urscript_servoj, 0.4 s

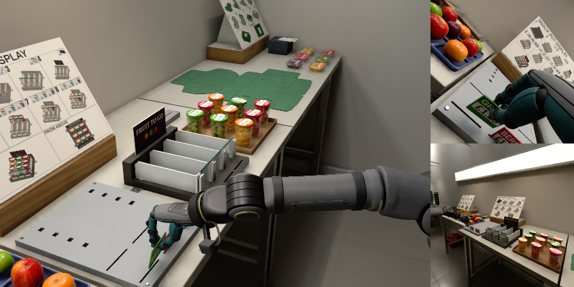R joints -33 19 -10 77 -30 34 41, 614 195 877, 34 1 -94, 94 1 34, 1, tips 13 30 104, 18 43 105, 3 45 105. Torso joints 259. Base. Camera 263 727 1401, 36 -82 -45, -91 -41 2
servoj([-0.5676, 0.3387, -0.1798, 1.3400, -0.5270, 0.5929, 0.7226])
rq_move(251)
set_thumb([0.013, 0.030, 0.104])
set_index([0.018, 0.043, 0.105])
set_middle([0.003, 0.045, 0.105])
set_torso([0.259])
set_base([0.000, 0.000, 0.0000])

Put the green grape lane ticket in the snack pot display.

servoj([-0.3528, 0.1766, -0.1677, 1.5169, -0.3414, 0.5235, 0.3830])
rq_move(255)
set_thumb([0.013, 0.033, 0.104])
set_index([0.018, 0.041, 0.104])
set_middle([0.003, 0.045, 0.104])
set_base([0.000, 0.000, 0.0001])
